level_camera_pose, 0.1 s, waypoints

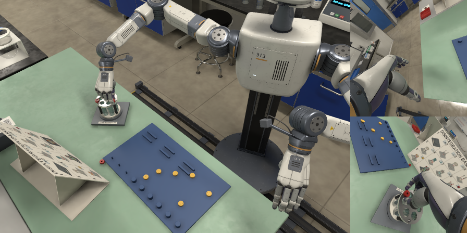R -332 886 922, -1 100 -1, -12 -1 -99, 11, tips 10 29 124, 21 64 126, 7 45 70, -10 41 62, -22 41 56. L 265 778 407, 0 100 0, 36 0 93, 96, tips 15 12 123, 21 -106 124, 4 -106 125, -13 -107 122, -28 -104 102. Base. Camera 1008, -4 74 67, 100 6 0
R417721480499600499488499401011t500500500i500500500m500500500r500500500l500500500 L566694352500600500536500593096t500500500i500500500m500500500r500500500l500500500 B500500500

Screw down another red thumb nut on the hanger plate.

R417721480500600500488500401000t499515499i504485497
